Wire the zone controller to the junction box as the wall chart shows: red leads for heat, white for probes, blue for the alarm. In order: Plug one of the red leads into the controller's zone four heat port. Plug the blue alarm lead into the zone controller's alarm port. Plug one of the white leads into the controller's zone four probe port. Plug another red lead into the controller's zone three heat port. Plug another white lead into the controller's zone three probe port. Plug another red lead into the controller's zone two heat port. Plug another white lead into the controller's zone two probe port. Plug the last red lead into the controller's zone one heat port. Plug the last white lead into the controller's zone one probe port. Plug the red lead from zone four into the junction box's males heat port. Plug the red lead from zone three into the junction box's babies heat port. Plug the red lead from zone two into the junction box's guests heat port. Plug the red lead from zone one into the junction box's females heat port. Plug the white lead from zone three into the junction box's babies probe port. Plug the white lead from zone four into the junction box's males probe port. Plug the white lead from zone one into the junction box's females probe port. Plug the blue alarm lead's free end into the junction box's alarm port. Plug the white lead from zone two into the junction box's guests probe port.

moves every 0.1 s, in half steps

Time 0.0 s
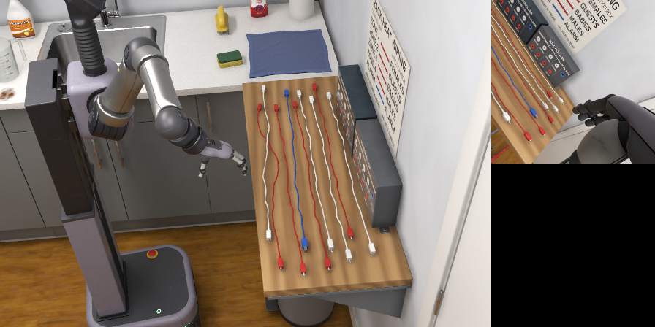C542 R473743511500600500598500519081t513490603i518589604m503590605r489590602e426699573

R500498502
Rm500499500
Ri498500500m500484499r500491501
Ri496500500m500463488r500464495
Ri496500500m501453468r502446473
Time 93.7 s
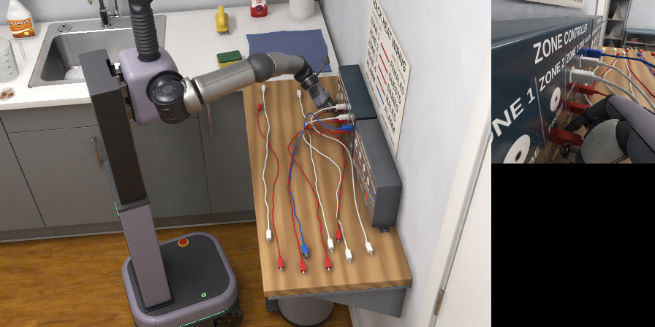C542 R563818662570571501496505400002t506531602i513554606m506537552r492536547e498751631

R489492498489486498500t500496500i500503499
R478476501494484499500t503493501m500499504r500499504
R466460505496476499500t505494502m500499505r500498505
R458456514498464500500t505496502i499500500m500500505r500498506
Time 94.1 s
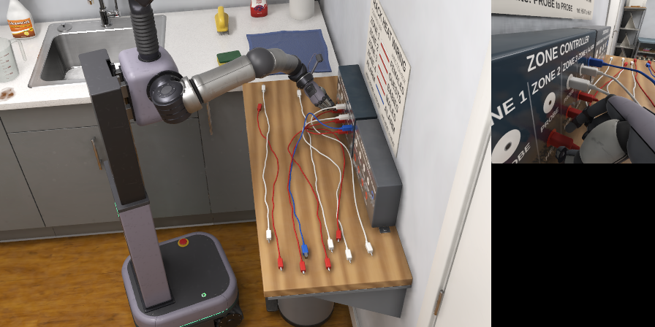C542 R560814663570571505507500400010t509525603i513557605m506536555r492535550e498746629

R453466521500452500500i500499500m500500505r500499505
R455482527500444500500t502499501i500499500m500500502r500500504
R457492528500442500500m500500502
R461498529500442502500m500500502
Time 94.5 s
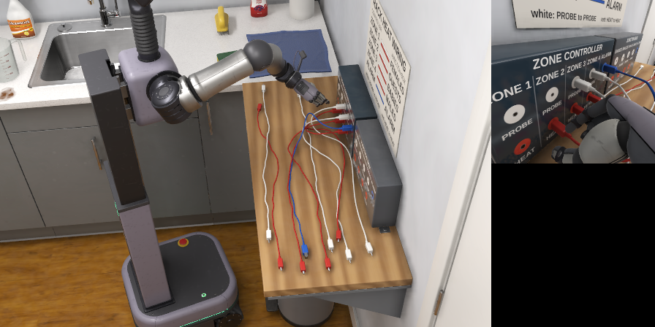C542 R552810668565571529541499409012t512522604i513557605m506536559r492534555e497735623

R464500531500442502500
R468502530500442500500
R470504529500440500500m499500502
R472504531500440500500
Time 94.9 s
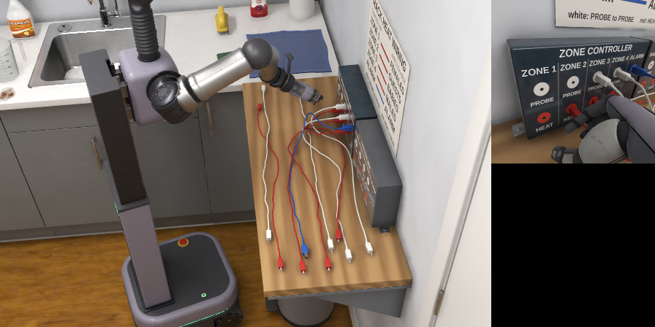C542 R546811674550571549570500429012t512522604i513557605m505536562r492534555e497730618

R472504531500440500500m500500501
R473506533500442500500
R473508535500442500500
R473508537500442502500e510510463
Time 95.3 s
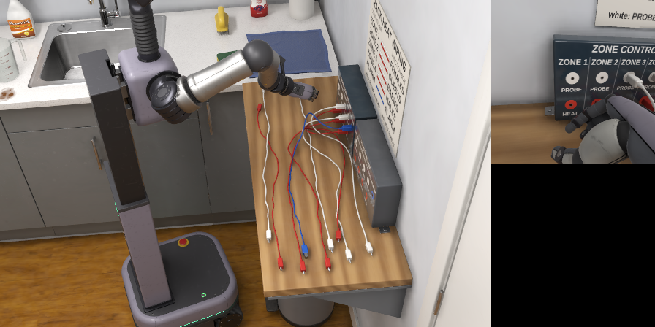C542 R541812680530571564591500458012t512522604i513557605m506536562r492534555e497729612

R474510539500440502500e512516462
R472514541502440500500
R473520545502442500500
R475532545500454500500
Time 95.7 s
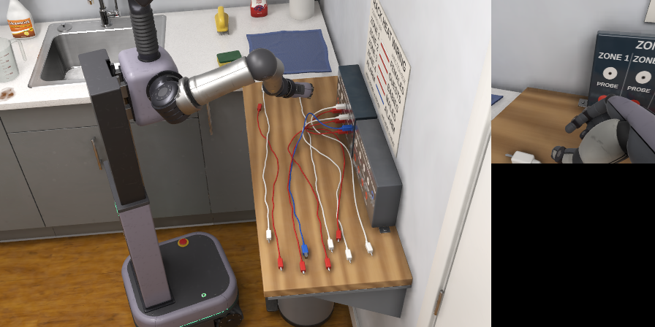C542 R536815688506571570600500492012t512522604i513557605m506536562r492534555e499732607

R479538544500468500500
R486530530
hold
hold
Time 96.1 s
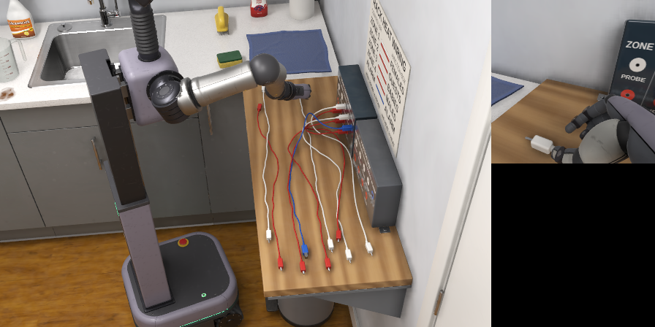C542 R534820692499571571600500502012t512522604i513557605m506536562r492534555e501738608

hold
R497506515500498500500
R498516529500496500500
R499526539500494500500
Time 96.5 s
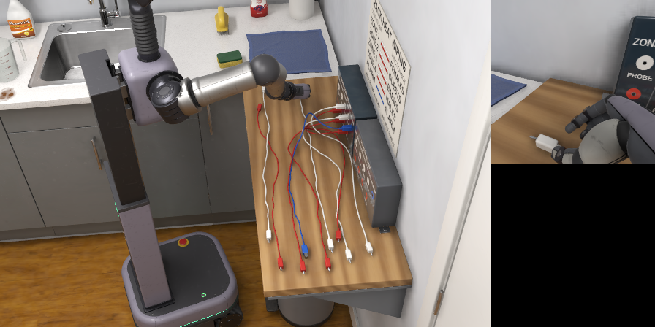C542 R534822695497571571600500503012t512522604i513557605m506536562r492534555e501739610

R499530539t501504500i500496500
R498532529t500505500i500495500
R498528517i500495500
R498518509t500504500i500494500
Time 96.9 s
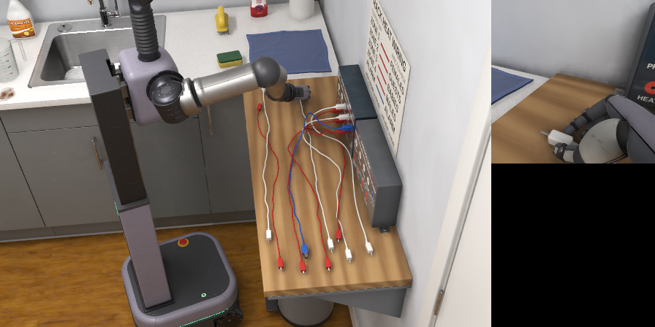C542 R534827700496571571600500505005t512527605i513552606m506536562r492534555e502745615

Rt500504500i500494500
Rt500501499i500498499
Rt500507498i501492497m500500499r500500499
Rt501513495i503486494m500500497r500500497
R498496500t501517494i503483493
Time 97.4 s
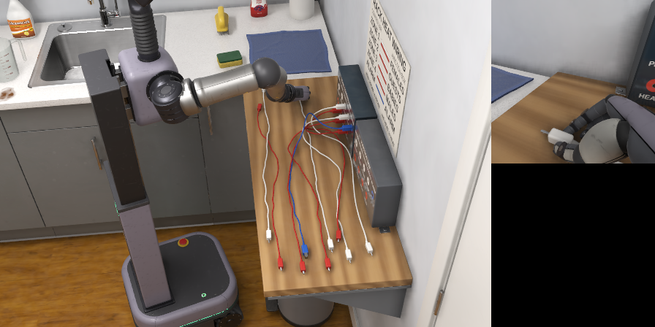C542 R534828700497571571600500505003t513528604i513550605m506536561r492534554e502746616

R500474498500504500500m500500497
R499448494500512500500t500511496i501489496m500500497r500500498
R498424490500530500500t501507498i501493498r500500498
R495416485500546498500m500500497r500500498
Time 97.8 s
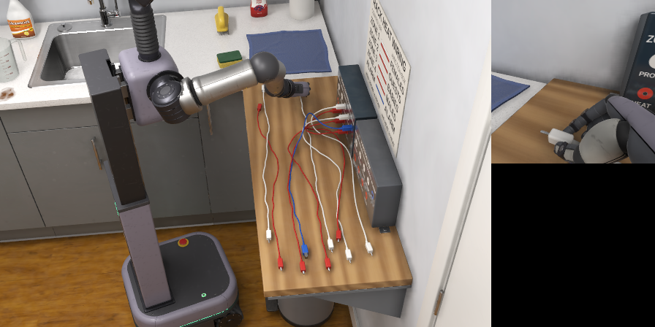C542 R534821699501570571600501498003t512528604i513550605m506536558r492534551e500739616

R497420476500558498500t501508498r500500498
R497430468500562500500t501510497i502490496m500500497r500500498
R501442459498564500500t501512497i502488496r500501498
R504454452498564500500t501513496i502487495
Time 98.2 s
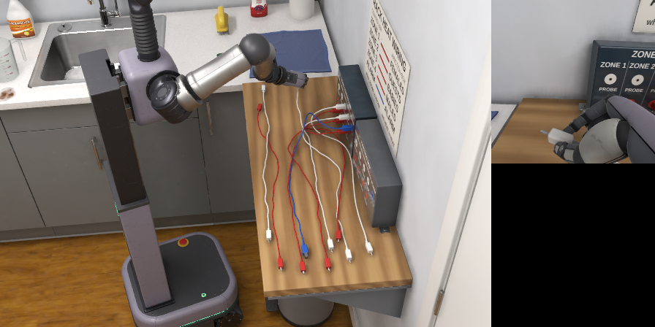C542 R535808694526570566593500463003t513528604i513550605m506537555r492534549e494727620

R503466448498564500500t501515495i502486495m500501498r500501499
R504474446500566500500t502516494i503484494r500501499
R506484443500566500500
R508488443500564500500r500501499
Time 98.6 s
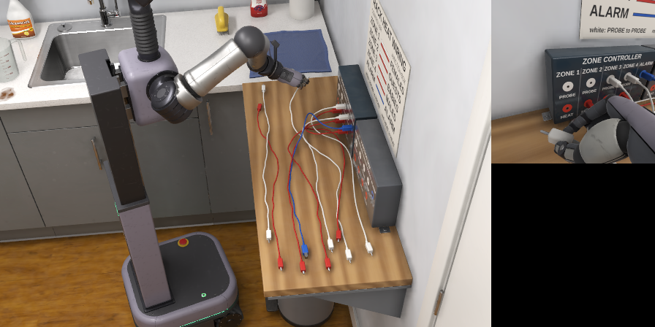C542 R537803684549571551572500431002t512529604i514550605m506538553r492536548e492724623

R509494441498564500500
R511496440498564500500
R515496437500564500500
R522496436500564500500
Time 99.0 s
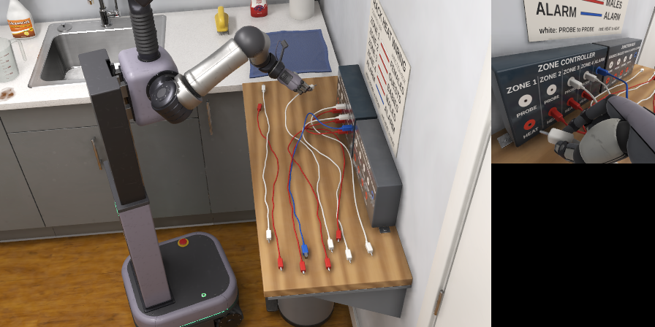C542 R540802672564571529541500409002t512529604i514550605m506538553r492536547e492725626

R539498438500562498500
R560500446500556498500t502510497i501488496
R572504463498540500500t501506498i500492497
R574506481
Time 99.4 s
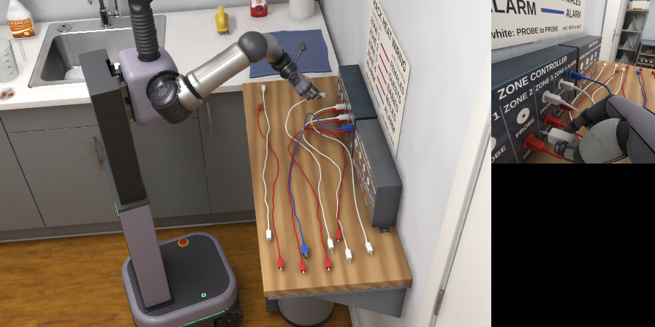C542 R549803662570571506508500400003t513528604i513550606m506538553r492536547e494731627

R552504494t501508498i501491497
Rt502511497i502490497
Rt502509497i502492497
Rt501507498i501493498
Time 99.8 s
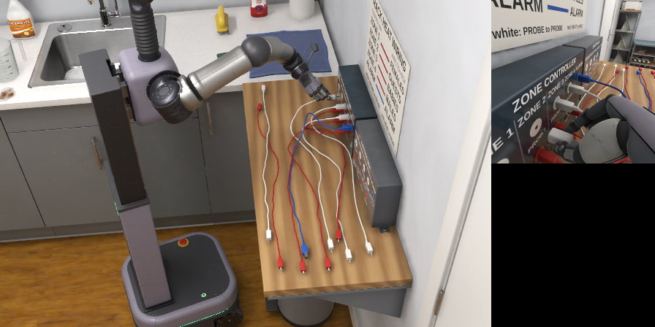C542 R556803661570571504505500400003t513528604i514550605m506538553r492536547e495734627

hold
Rm500500501
R500498500500502502500
R502496500499504506500
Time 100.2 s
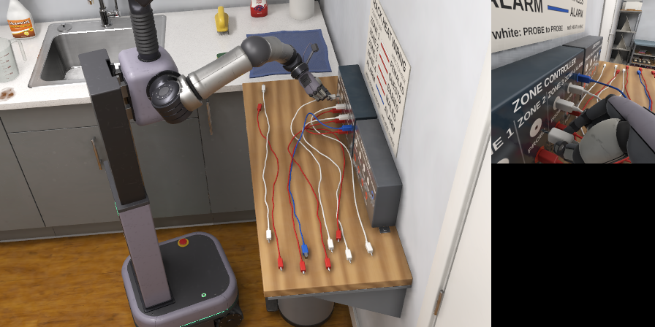C542 R556803661570571504505500400003t513528604i513550605m506537553r492536547e495734627

R504496501499506506500
R506498501
R509498502
R511498502
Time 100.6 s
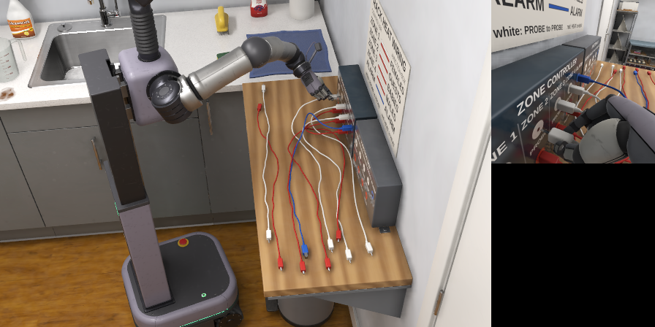C542 R557803661568573502503500400003t513528604i513550605m506537553r492536547e495736628

R513498501
R513498503
R509498502
Rt501508498i501491497
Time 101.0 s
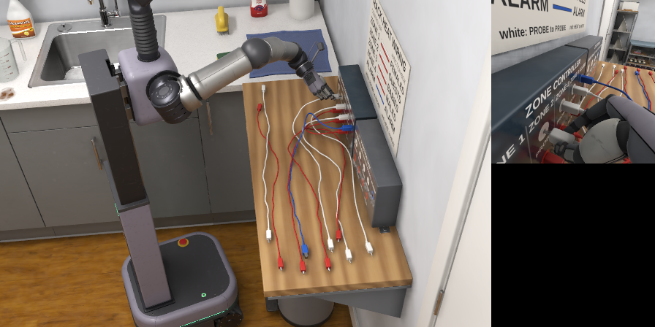C542 R559803661568573502503500400003t512528604i513550605m506537553r492536547e496737629

Rt502509497i502489496
Rt502511497i502488496m500500499
Rt502513496i502487495
Rt503518494i503482493
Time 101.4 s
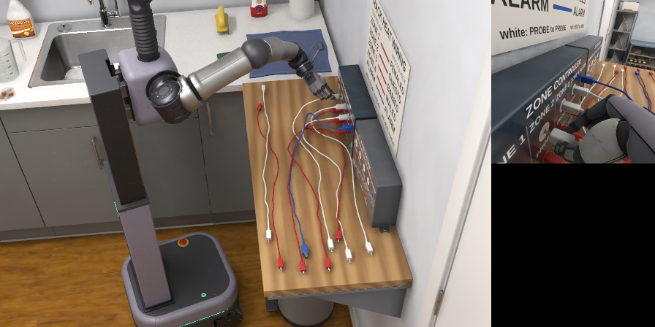C542 R559803661568573502503500400003t512528604i513550605m506537553r492536547e496737629

R506500501502502500500t505527487i506473486m500500501r500500501
R509500502504504501500t506531484i507469482
R513502503508508500500t506531483i507468481
R519502504512512499500m500500499r500500499
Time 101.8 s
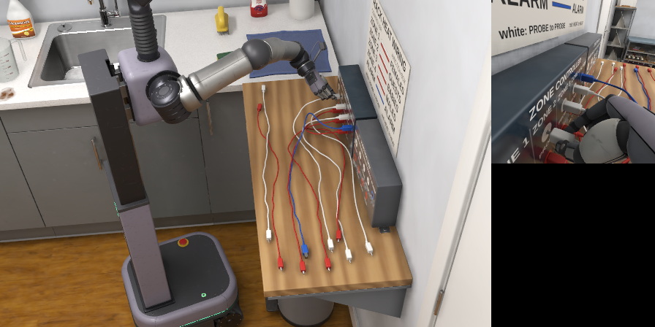C542 R560803662568574502500503400001t512530604i513550605m506537554r492536548e496738629

R523502503514516499500
R528500504514516499500t506530484
R531502503512512499500
R533504503510508500500
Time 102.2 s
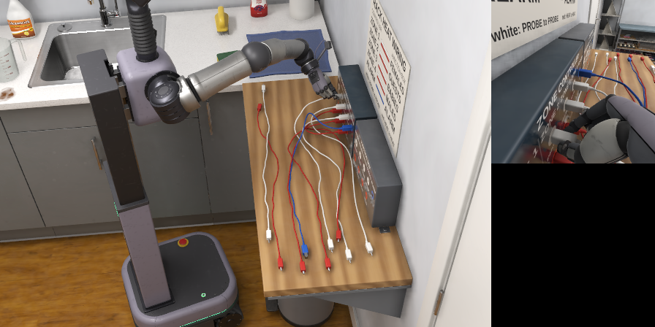C542 R562803662568573501492509401000t510531603i513550605m506537552r492536547e496741630

hold
hold
Rt509529485
hold
hold
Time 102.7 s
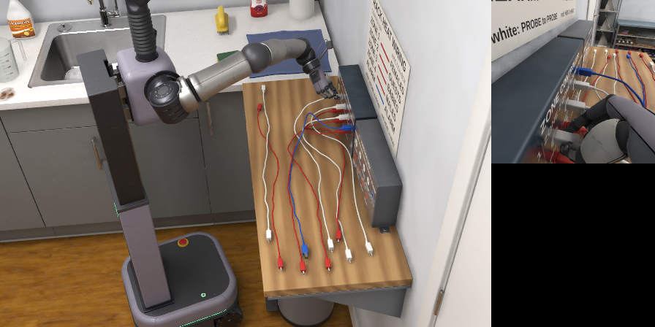C542 R563803662568574502489512401000t507532602i513551605m506537552r492536547e497742630

R513504503494494499500t505515494i503482493
R507502503489488498500t501500500i500499500
R500500500485482499500t501498500i500501500
R496498499484482500500t501497500i500502499
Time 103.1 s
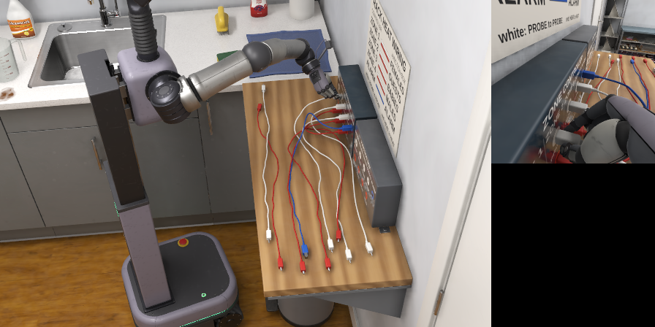C542 R563803662568573502495507400002t506531603i513553606m506537552r492536547e496740630

R489496498485484499500t501496500i500502499
R484490500489488498500t502494501i500504500m500500502r500499502
R466476502494488499500t504494501i500503500m500499506r500498505
R445464502498484498500t504496501i500501500m500499507r500498506
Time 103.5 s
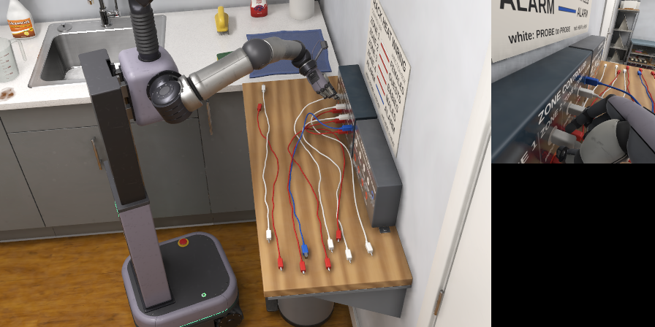C542 R561801662568573503504500400010t509525603i513557605m506537555r492535549e496737629

R419470506500470500500t503498501m499499506r500499505
R399488508502454500500t502499501m499500502r500500504
R394506512502444500500m500500502r500500503
R398516511502440500500m500500502
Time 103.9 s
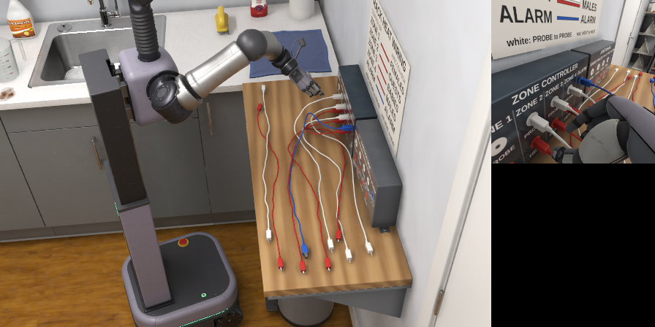C542 R546798664566573519527500404011t512523604i513557605m505536560r492534554e493725621

R406522511500440500500
R412524511500440500500e493476467
R416524511500440500500m500501501
R419522512502438500500
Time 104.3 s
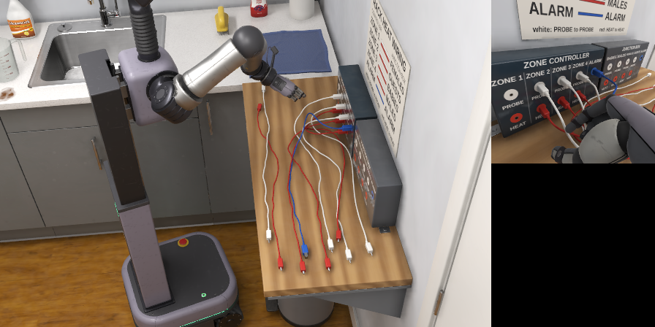C542 R530802666555572542560500420011t512522604i513557605m505536562r492534555e491719616

R417524513502438500500
R417524513502438500500
R413526513502440500500
R411528516502440500500
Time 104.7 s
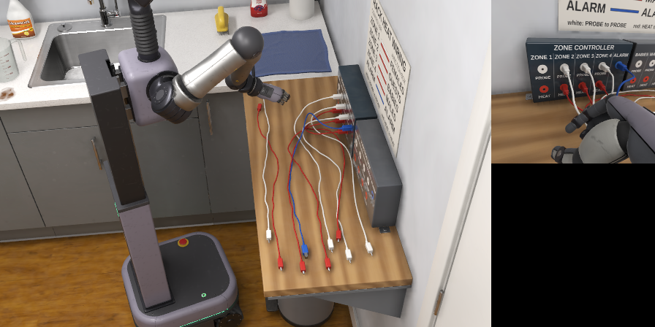C542 R515807669537571560585500447012t512522604i513557605m505537562r492534555e491718613

R404536518502440500500
R402546522502442500500
R419556522502458500500
R443560521500476500500
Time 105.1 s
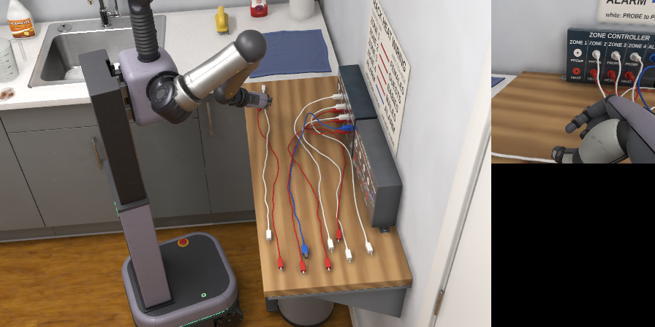C542 R499814673515570569598500478012t512522604i513557605m505537562r492534555e493723616

R468544513500490500500
hold
hold
R498500500
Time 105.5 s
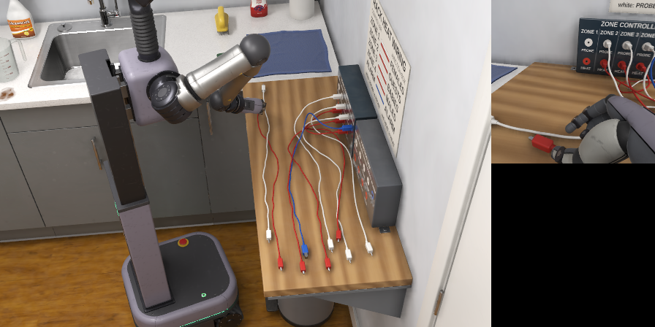C542 R495820674512570570598500482012t512522604i513557605m505537562r492534555e495729621

hold
R501500504
R503508514
R504516528
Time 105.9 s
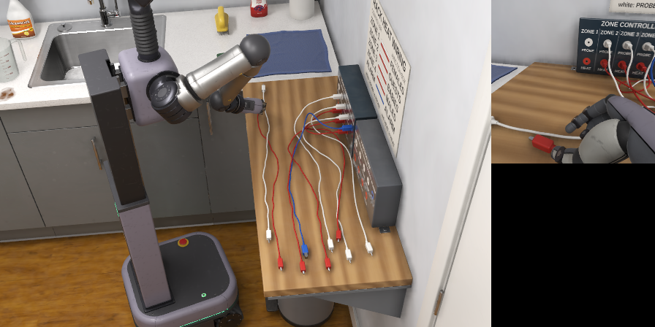C542 R495820675512570570598500482012t512522604i513557605m505537562r492534555e495729621

R504526538500498500500
R505532540t500504500i500496500
R505532530t500505500i500495500
R502528518i500495500
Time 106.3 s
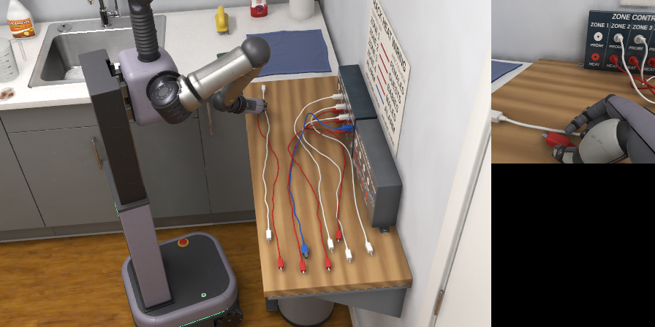C542 R496825681512570570599500483008t512525604i513554605m505537562r492534555e496734626

R499518506t500504500i500495500
Rt500504500i500495500
R498502500t500501500i500498500
Rt500507498i501492497m500500499r500500499
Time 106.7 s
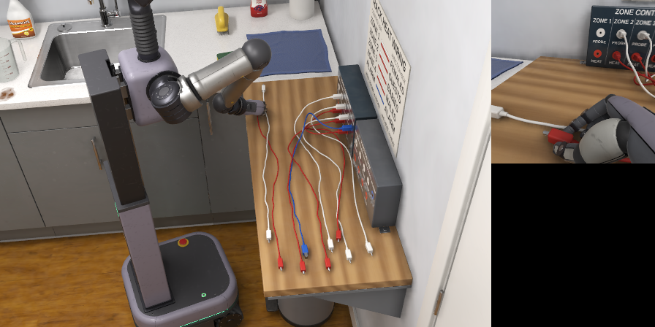C542 R496827682512570570599500483004t513527605i513551606m505537562r492534555e496737627

Rt501513495i503486494m500500497r500500497
R500498500t501517494i503483493
R503476497500504498500i503485494m500500497
R509448494500510498500t500512496i501489496m500500497r500500498
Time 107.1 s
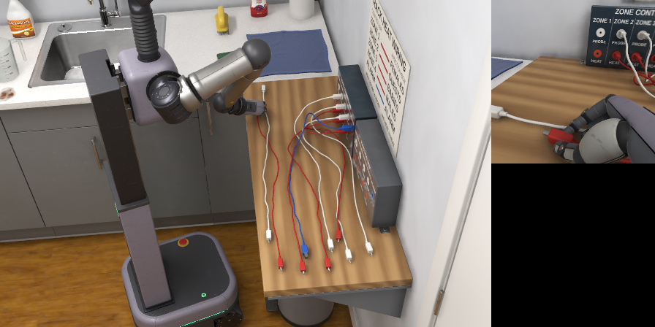C542 R496827682512570570598500483003t513528604i514549605m505537559r492534553e496736627

R524424488500526500500t501508498i501494498r500500498
R542412486500544500500m500500497r500500498
R561424488500556500500i501493498r500500498
R572442494500562500500m500500498r500500498
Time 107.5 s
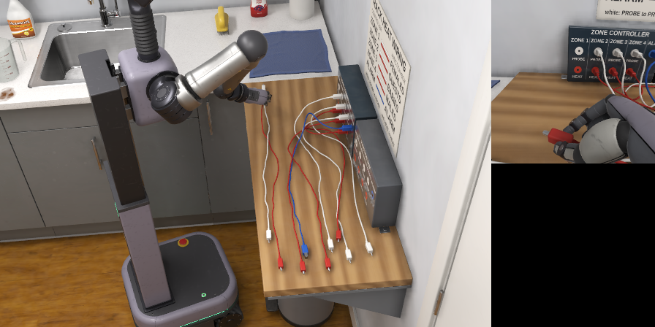C542 R503813679527570566592500462003t513528604i513550605m505537556r492534550e493726622

R577462497500564500500m500500498r500501498
R578474499500564500500
R578480501500564500500
R578484501500564500500r500501499
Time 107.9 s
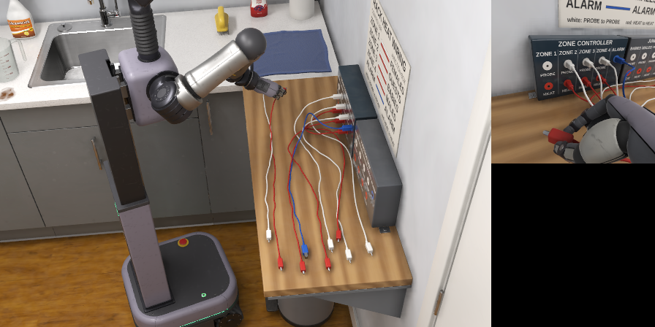C542 R518808678550570551571500430003t513528604i513550605m506537554r492535548e493726624

R580486500500564500500
R582490500498564500500
R586498499500564500500
R589512496500562500500
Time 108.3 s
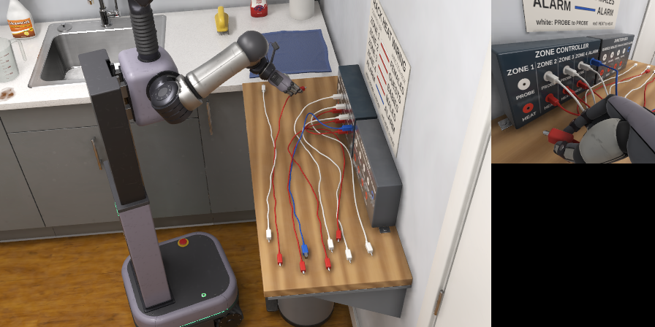C542 R533806678565571528539500408003t513528604i513551605m506537554r492536548e493732629

R590540492500558498500
R590564490500552498500
R585564493500536498500t501509497i502490497m500501499
R575546495t501511496i502488496
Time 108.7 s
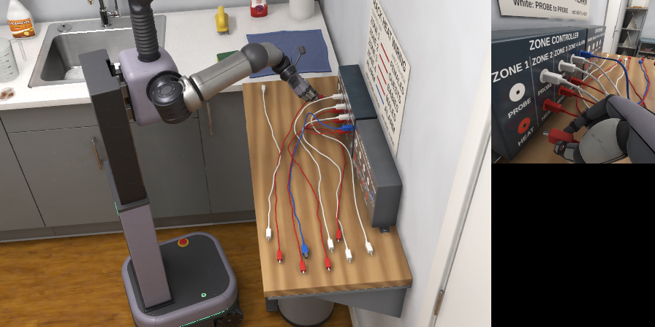C542 R549815676570571505508500400003t513528604i513550605m506537554r492536548e494748638

R549522497t501512496i502487496
Rt501514495i502485494
Rt502512496i502487495r500501499
Rt501507498i501492497m500500499
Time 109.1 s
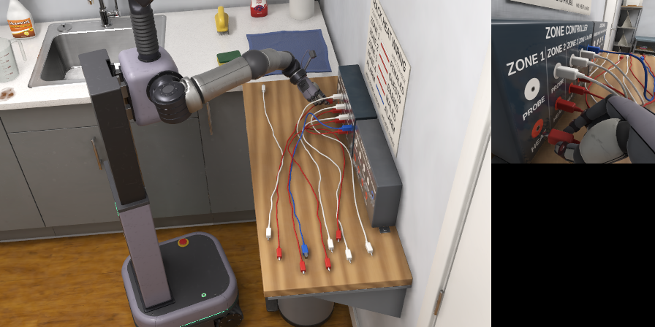C542 R556818675571571504506500400003t512529604i513550605m506538553r492536547e494754639

R500498500t502507498i501493498
Rm500499500
Rm500500501r500499501
hold
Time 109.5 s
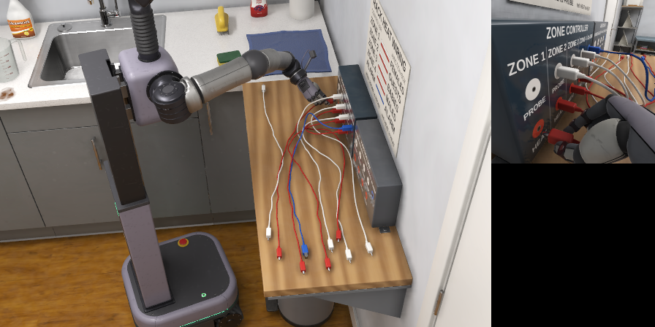C542 R556818675571571504506500400003t512528604i513551606m506538553r492537547e494754639

hold
hold
hold
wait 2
R498496502500510502500
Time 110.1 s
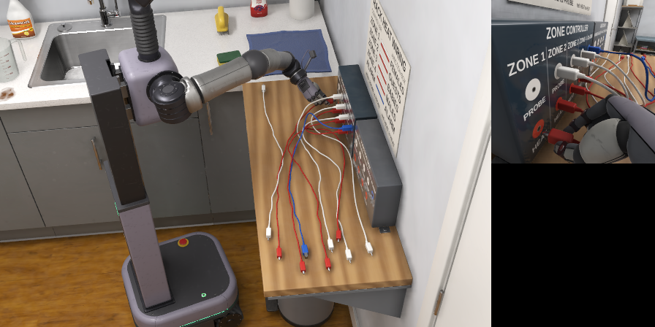C542 R556818675571570504506500400003t513528604i513551606m506538553r492536548e494754639

R500496502501516504500
R505498503499516504500
R507498503498508502500
R511498502
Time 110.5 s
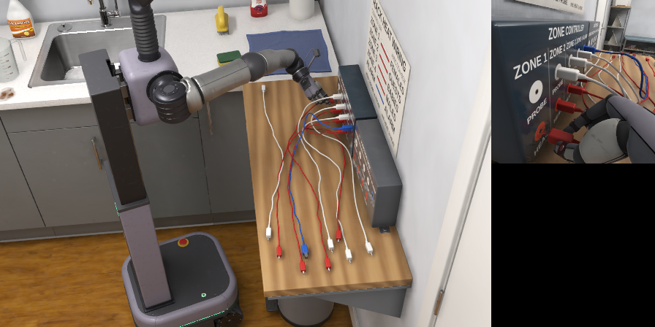C542 R557818675569572498498500400003t513528604i513551606m506538553r492536548e492757642

R512498499
R515498501
R515498503
R513500503t502508498i502491497
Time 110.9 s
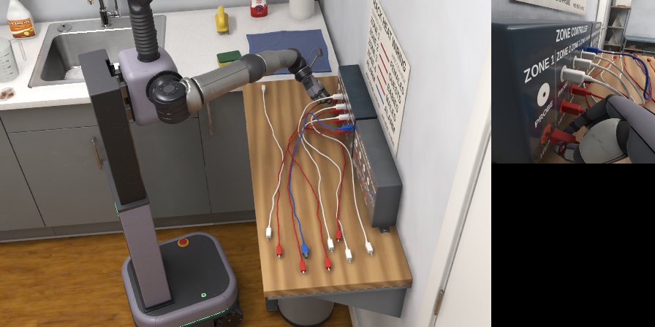C542 R559818675569572498498500400003t512529604i513551606m506538553r492536548e491760643

Rt502507498
hold
Rt502508498i501490497
Rt502510497i501488496m500500499r500500499
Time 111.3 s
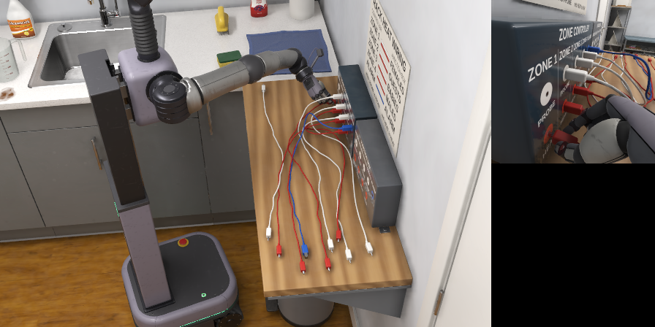C542 R560818676569572498498500400003t512529604i513551605m506538553r492536548e491761644

Rt503514495i503484494
R504498501502502500500t504523490i505475488m500499500r499500500
R506498501506504499500t506531484i507468481
R511498502510508498500i506467480
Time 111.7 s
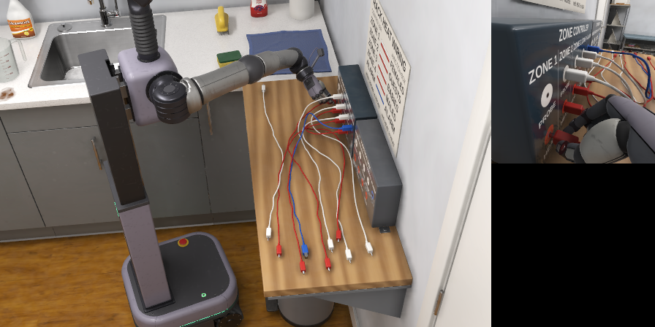C542 R560818676569572498496501400001t511530604i513550605m506537553r491536547e491761644

R515500503512512499500m500501500
R519500502514514499500i507468481
R521500503514514499500
R525500503512512499500
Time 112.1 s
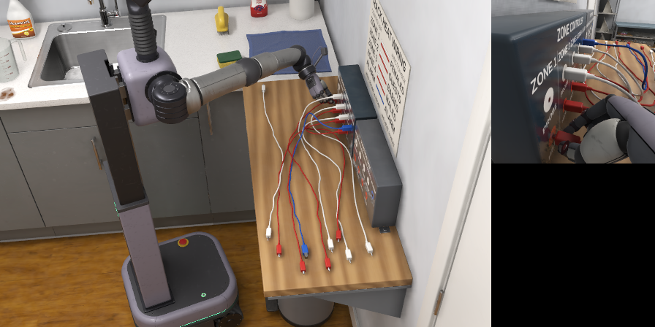C542 R561818676569572498488509401000t509531603i513551605m506538553r491536547e489765646

R522500499508508498500e443570546
R520502498506504499500e451558538
R512504497t509529485r501501499
hold
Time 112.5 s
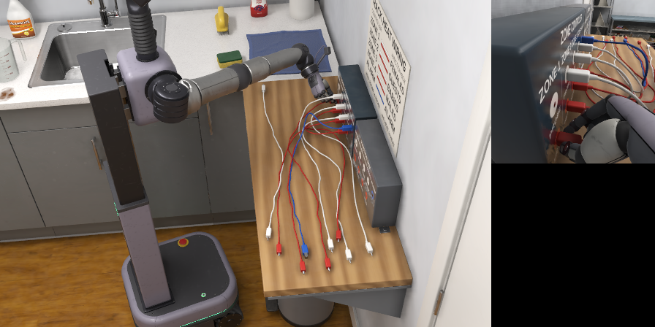C542 R563817676569572498485512402000t507532603i513551605m506538553r491536547e481774653

hold
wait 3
Re525480482
Re530474479
R510506500498498498500t507521491i504476489e539468473
